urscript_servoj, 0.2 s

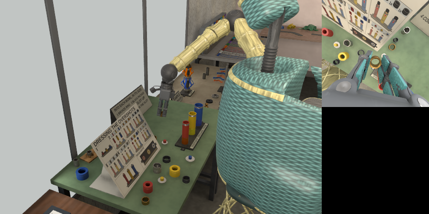R joints 120 44 50 127 -88 -56 46, 607 -134 264, 11 10 -99, 50 -86 -4, 27. Torso joints 831. Base. Camera -237 1031 1064, 52 -71 -47, -81 -59 0
servoj([2.0916, 0.7632, 0.8718, 2.2086, -1.5361, -0.9730, 0.8079])
rq_move(193)
set_torso([0.831])
set_base([0.000, 0.000, 0.0000])

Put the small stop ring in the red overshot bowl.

servoj([2.1047, 0.8673, 0.8121, 2.2709, -1.5997, -0.9786, 0.7816])
rq_move(206)
set_torso([0.832])
set_base([0.000, 0.000, 0.0002])
